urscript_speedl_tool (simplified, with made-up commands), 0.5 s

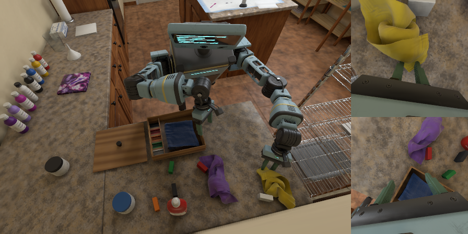R 103 670 412, 13 96 -23, -59 -11 -80, 80. L 404 836 260, -16 93 -34, -91 0 42, 27. Base. Camera 1763, -4 82 57, 100 5 0

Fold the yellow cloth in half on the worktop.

right: speedl(in_tool([0.000, 0.000, 0.000, 0.00, 0.00, 0.00]), a=5)
right: rq_move(69)
left: speedl(in_tool([-0.001, 0.001, 0.000, -0.01, 0.00, -0.01]), a=5)
left: rq_move(202)
set_base([0.000, 0.000, 0.000])
